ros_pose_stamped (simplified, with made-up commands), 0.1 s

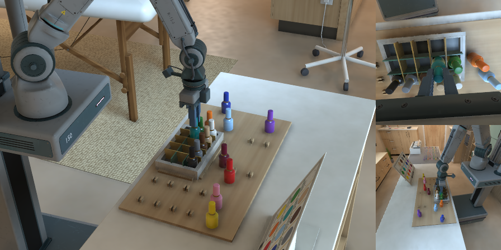R 460 174 114, 0 0 -100, 10 99 0, 17. Base. Camera 897 -1148 1043, -27 78 -56, 95 31 -3
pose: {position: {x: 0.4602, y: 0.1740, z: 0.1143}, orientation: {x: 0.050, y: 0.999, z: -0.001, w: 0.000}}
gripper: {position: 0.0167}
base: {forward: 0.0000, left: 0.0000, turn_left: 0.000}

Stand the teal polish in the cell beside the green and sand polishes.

pose: {position: {x: 0.4604, y: 0.1753, z: 0.0950}, orientation: {x: 0.050, y: 0.999, z: 0.000, w: 0.001}}
gripper: {position: 0.0000}
base: {forward: -0.0001, left: 0.0000, turn_left: 0.000}
